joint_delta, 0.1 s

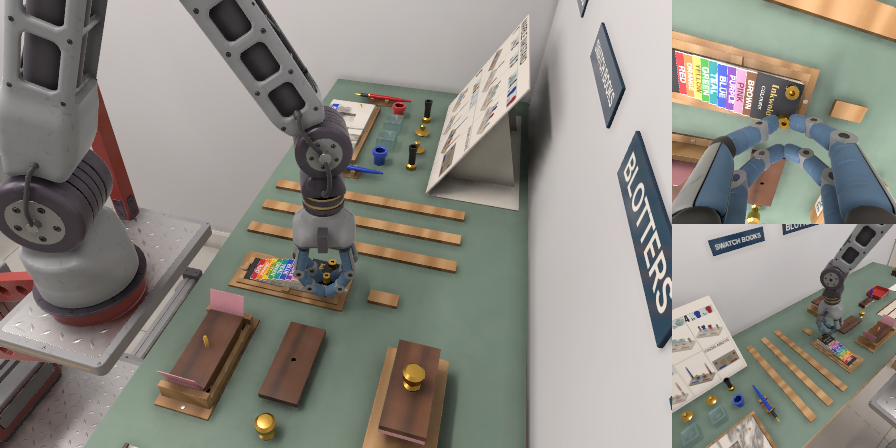R joints -16 17 133 -8 30 8, 669 93 905, 3 -6 -100, 96 27 1, 8, tips 18 -12 146, 18 13 146, -18 5 144, -18 -6 144. Torso joints 384. Base. Camera 845 -433 1498, -22 73 -65, 96 29 0

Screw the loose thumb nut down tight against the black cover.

R501500500517518768492t500514494i500479491m500488494r500513493 B500500500
